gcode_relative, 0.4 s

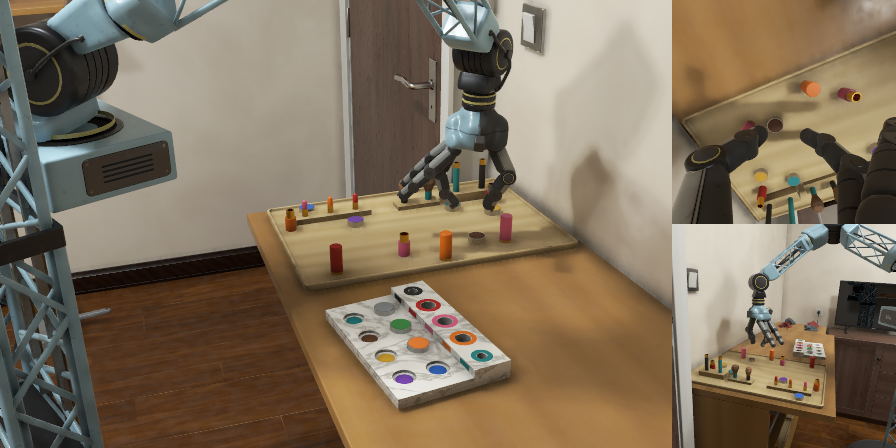R 694 -269 107, -3 3 -100, -67 74 4, 43, tips 0 -34 176, 30 125 157, 0 32 178, -30 125 157. Camera -374 -1220 690, 56 72 -41, 78 -63 -4

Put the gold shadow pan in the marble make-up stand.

G91 G1 X85.2 Y41.9 Z-16.6 A-0.6 B-0.1 C6.8 S43.1
